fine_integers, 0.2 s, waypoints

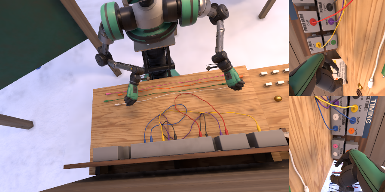R 412 -229 116, 24 -76 -61, 97 25 7, 14, tips 15 27 125, 15 67 125, 6 43 74, -10 40 66, -21 39 59. L 403 472 109, 18 79 -59, -97 25 4, 13, tips 15 -27 124, 15 -67 125, 6 -43 74, -10 -41 66, -21 -39 60. Base. Camera 750 26 1021, -37 -14 -92, 8 98 -18
41203,-22857,11603,14473,17926,-6259,1376,1499,2656,12476,1515,6716,12547,640,4348,7404,-985,4044,6587,-2147,3898,5950,40286,47211,10894,-13975,18389,7521,1313,1480,-2714,12406,1549,-6723,12543,633,-4332,7420,-1003,-4068,6603,-2117,-3939,5955,0,0,0

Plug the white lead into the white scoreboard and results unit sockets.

39670,-27671,9267,15687,17413,-7347,1358,1485,2665,12476,1467,6611,12540,634,4367,7416,-986,4048,6602,-2080,3955,5883,38384,49372,8427,-15690,17565,7871,1307,1473,-2696,12407,1567,-6699,12548,628,-4342,7440,-1007,-4067,6538,-2164,-3956,5901,16,1,-4
